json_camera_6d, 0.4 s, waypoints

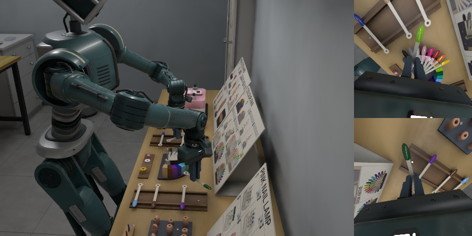R 60 196 1240, 2 91 40, -78 27 -57, 8. L 1 70 1521, 2 91 41, 64 31 -70, 8. Base. Camera 781, -1 -91 -41
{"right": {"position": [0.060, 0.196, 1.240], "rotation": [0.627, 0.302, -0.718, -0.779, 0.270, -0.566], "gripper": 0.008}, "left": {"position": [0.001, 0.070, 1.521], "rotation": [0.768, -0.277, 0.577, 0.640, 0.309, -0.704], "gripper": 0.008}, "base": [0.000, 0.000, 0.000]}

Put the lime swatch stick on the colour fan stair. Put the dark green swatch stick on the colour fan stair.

{"right": {"position": [0.045, 0.173, 1.231], "rotation": [0.917, 0.145, -0.372, -0.398, 0.381, -0.834], "gripper": 0.000}, "left": {"position": [0.005, 0.087, 1.432], "rotation": [0.999, -0.009, -0.030, -0.024, 0.415, -0.910], "gripper": 0.000}, "base": [0.000, 0.000, 0.000]}
